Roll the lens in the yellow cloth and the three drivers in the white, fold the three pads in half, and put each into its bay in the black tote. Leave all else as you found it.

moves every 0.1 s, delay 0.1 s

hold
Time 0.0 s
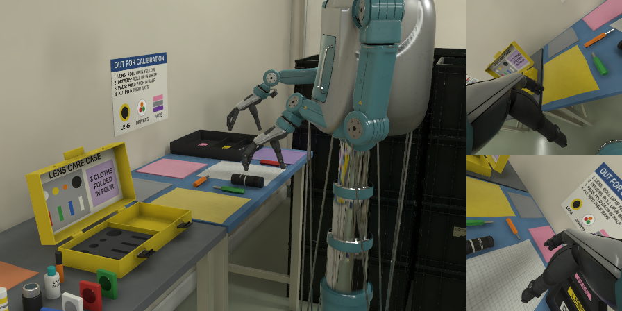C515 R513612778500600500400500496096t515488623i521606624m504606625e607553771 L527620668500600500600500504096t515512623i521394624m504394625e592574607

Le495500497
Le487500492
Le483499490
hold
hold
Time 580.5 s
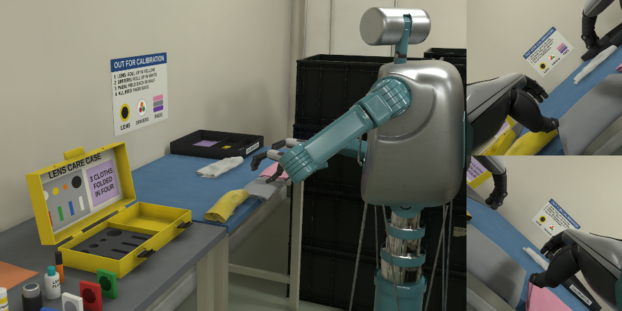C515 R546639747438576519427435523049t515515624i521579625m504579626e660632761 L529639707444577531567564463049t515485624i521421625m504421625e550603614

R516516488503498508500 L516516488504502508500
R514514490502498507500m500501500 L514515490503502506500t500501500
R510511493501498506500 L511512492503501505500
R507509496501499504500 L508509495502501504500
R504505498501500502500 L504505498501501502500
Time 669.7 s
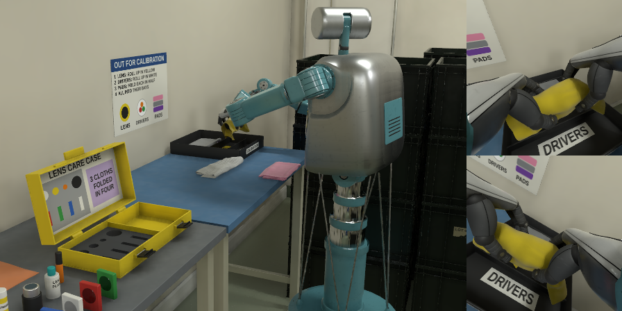C515 R505628871486596476408497539028t515524625i521568626m504565625e600606853 L499627856520582554592504460032t515479625i521430626m504434625e509590746

R497509506 L497509505
R496509506e500496504 L496510506
R496510506e500495505 L496510506
R497510506e500495504 L496509506
R496509505e498497502 L497509505
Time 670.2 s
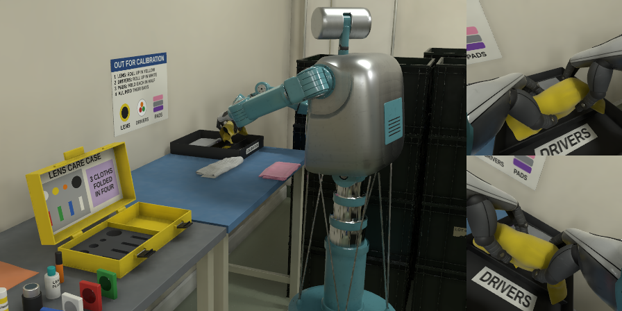C515 R503633874486596476408497539028t515524625i521568626m504565625e599605855 L497633859520582554592504460032t515479625i521430626m504434625e512591749

R496509504 L497509504
R497510503 L496509503500499500500
R497509503 L496508503
R497508502 L497508502
R497509502 L497509502
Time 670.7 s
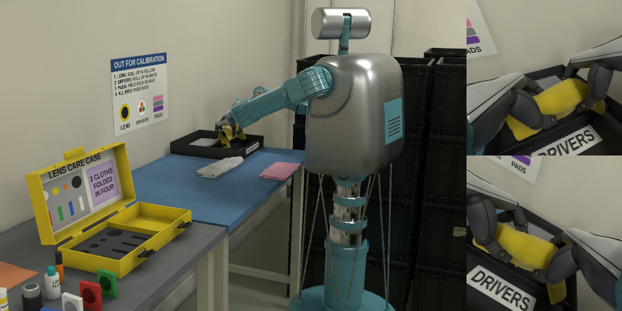C515 R502639876486596476408497540028t515524625i521568626m504565625e598604855 L495638861519582554592504461032t515479625i521430626m504434625e514593753

R497509502 L497509502
R497508502 L497508502
R497507502 L497507502
R497508502 L497507502
R496507501 L497507501
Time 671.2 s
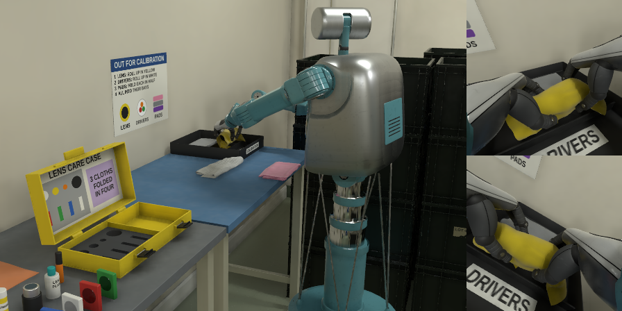C515 R500643877486596476408497540028t515524625i521568626m504565625e596603854 L493643862519582554592504461032t515479625i521430626m504434625e517594755

R496506501 L496506501
R495506501 L495505500
R495506500 L495505500
R495505499 L495505500
R496505500 L495505500
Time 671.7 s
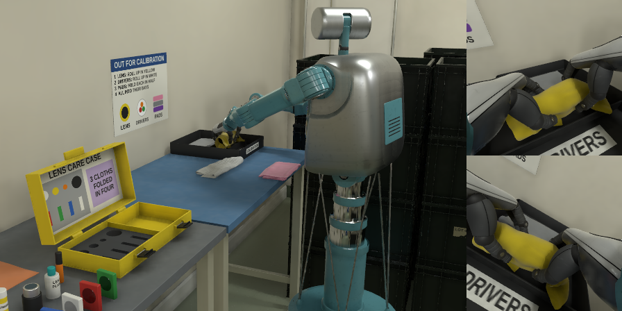C515 R497647878486596476408497539028t515524625i521568626m504565625e593601852 L491646863519582554592504461032t515479625i521430626m504434625e519594757

R496505500 L496505499
R496504499 L496505499
R496504498 L497504499e500497502
R497504499 L498503499e499496501
R499504499 L498503498e500498500
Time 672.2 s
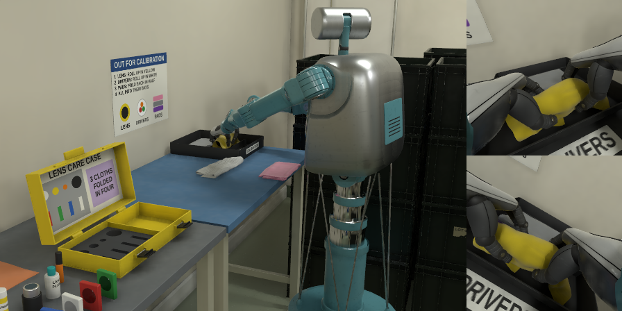C515 R495650878486596476408497539028t515524625i521568626m504565625e589599851 L489649862519582554592504461032t515479625i521430626m504434625e520594758

R500504498 L500504498e501501500
R500504498 L500505498e501502499
R500505498 L500505498
R500504498 L500504498
R500504499500499500500 L500504498
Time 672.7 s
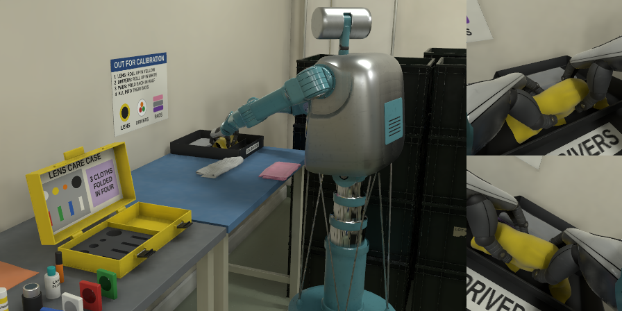C515 R495652877486596476408496540028t515524625i521568626m504565625e589599850 L489651862519582554592504461031t515479625i521430626m504435625e520594758

R500503499 L500504498
R500503499
hold
hold
hold
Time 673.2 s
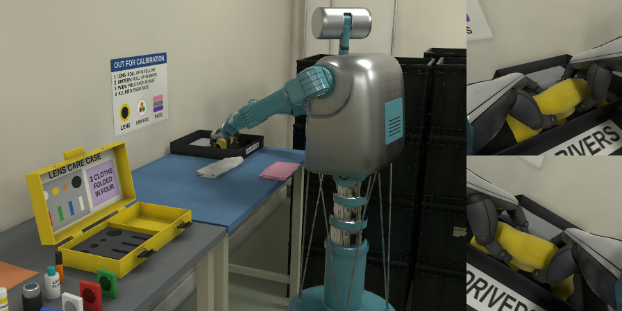C515 R495653876486596476408496539027t515524625i521568626m504564625e589599850 L489652861519582554592505461031t515479625i521430626m504436625e520595758

Ri500499500m500502501 L499502500t500498500
Rt501501500i500500499m500504501 Li500502500m500496501
Rt501500500i500502500m500505501 Li500500499m500494501
Rt500499500m500506501 Lm500493501
Rt500499500i500502500m500506501 Lm500493500
Rm500506501 Lm500493501
Rt500499500i500502500m499508500 Lt500499499i499500500m499491501
R499500500t500499500m499508500 L499500500t500500499m499490501
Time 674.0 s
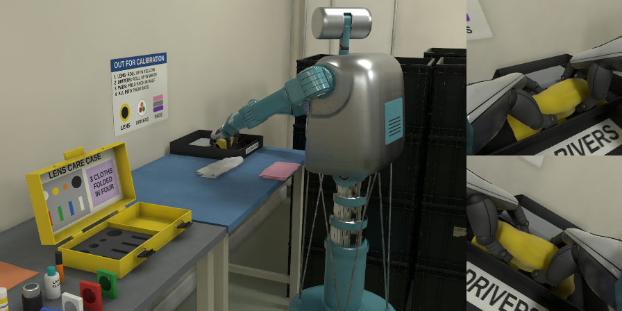C515 R495654876486596476408496539031t515523625i521570625m504567625e589600850 L489653861519582554592505461032t515478625i521428625m505434624e521595758

Ri500501500m499509500 Lm499490501
R500500501t500497500 Li500502500m499490501
Rt501495500i500501500m500511501 Lt501504500i501501500m499488501
R499500501t501494500m500511502 L499500500m500488502
R499499501t500492500i500503500m500513502 Lt500507501i501500500m500486502
